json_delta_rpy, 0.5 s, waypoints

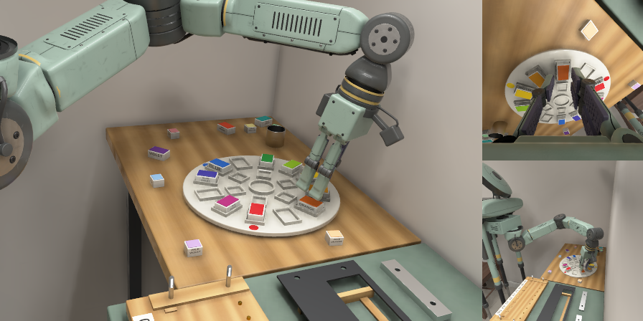R 716 2 63, -23 11 -97, -85 -51 14, 28. Camera 291 -616 438, 38 82 -43, 92 -38 8

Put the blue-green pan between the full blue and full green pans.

{"arm": {"position": {"x": 39.3, "y": 177.5, "z": 16.7}, "rotation": {"roll": -2.5, "pitch": -7.3, "yaw": -4.1}, "grip": 0.40}}
